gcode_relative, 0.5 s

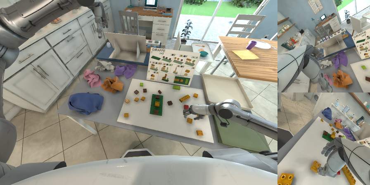R 371 -387 68, 1 0 -100, 44 90 0, 47, tips 13 19 134, 25 82 135, 7 82 135, -11 43 71. L 688 139 516, 0 0 -100, -100 0 0, 104, tips 9 10 133, 25 -112 135, 6 -113 135, -11 -113 131. Base. Camera 128 -6 724, 59 -4 -80, -6 -100 0

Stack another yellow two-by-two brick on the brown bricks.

T1 G91 G1 X-6.5 Y-10.5 Z-15.0 A0.3 B0.4 C-0.6 S46.9
T2 G91 G1 X0.4 Y-0.1 Z-0.2
